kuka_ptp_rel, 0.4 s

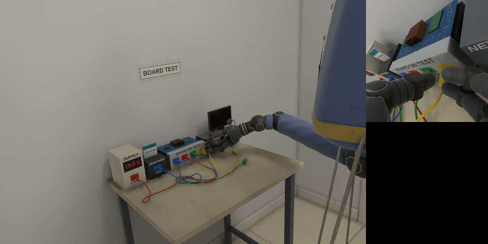R joints 0 6 33 95 -66 -20 155, 752 -380 87, 81 46 -36, 3 -65 -76, 7, tips 0 1 170, 15 27 160, -15 32 176. Torso joints 915. Base. Camera 53 648 585, 60 -74 -29, -79 -60 -10

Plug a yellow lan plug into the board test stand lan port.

PTP_REL {A1 -2.88, A2 -1.09, A3 1.61, A4 3.74, A5 -1.59, A6 0.48, A7 1.12}
GRIP(7.9)
SET_middle({middle_x 0.0, middle_y 9.5, middle_z 4.2})
